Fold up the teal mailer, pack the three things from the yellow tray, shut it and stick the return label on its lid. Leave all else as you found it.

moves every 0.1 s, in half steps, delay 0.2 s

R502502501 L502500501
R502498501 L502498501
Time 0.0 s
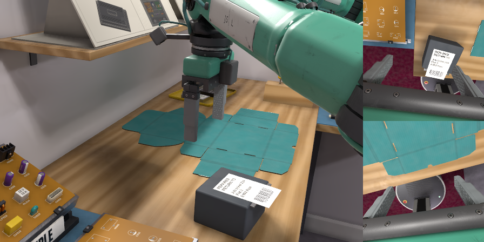C521 R577558503500600500545500589110e639518572 L511561403500600500546500589110e547521318

R502488501e498486499 L503488499e498486504
R503474499e498472499 L503474499e498472504
R504464500e498462499 L504462500e498460504
R504456500e498456499 L504454500e498456505
R502448501e499452497 L502448501e498452505
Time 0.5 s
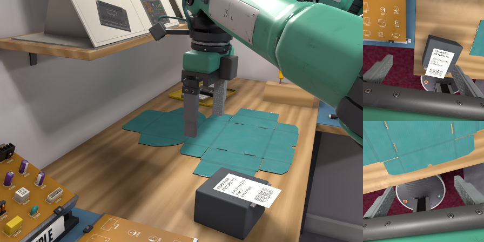C521 R577555503500600500545500589110e639515572 L511558403500600500546500589110e547518318

R502454501e498456499 L502456501e498456505
R502458501e498458499 L502458501e498456505
R502462501e498460499 L502460501e498458504
R503464499e498460499 L502462501e498460504
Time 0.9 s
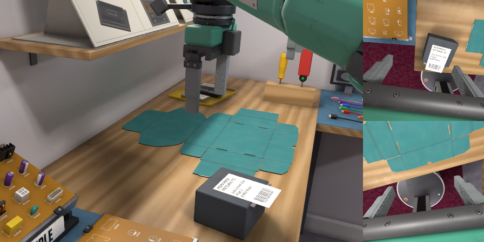C521 R577545503500600500545500589110e639506572 L511548403500600500546500589110e547509319

R504466500e498462499 L504466500e497462503
R504460500e498458499 L504458500e498456504
R504460502e498458499 L502458501e498456504
R502460501e498458499 L502460501e498458505
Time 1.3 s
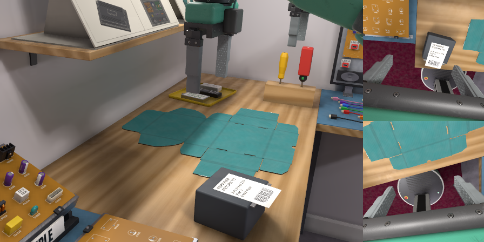C521 R577537503500600500545500589110e639497572 L511540403500600500546500589110e547501319

R502462501e498460499 L502462501e498460505
R503464499e498462499 L503462499e498460504
R503464499e498462499 L503462499e498460504
R504464502e498462499 L504464500e498462505
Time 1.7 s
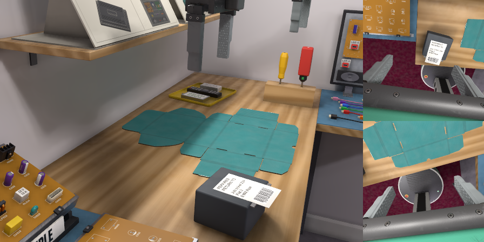C521 R577528503500600500545500589110e639489572 L511531403500600500546500589110e547492319

R504466502e498462499 L504466502e496462505
R504468502e497462501 L504468502e497458503
R503476499e497466501 L502474501e497462503
R503488499 L503486499e498476504
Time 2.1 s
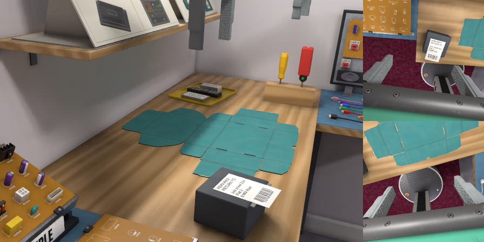C521 R577520503500600500545500589110e639481572 L511523403500600500546500589110e547485319

Le498492504
R502500501
hold
hold
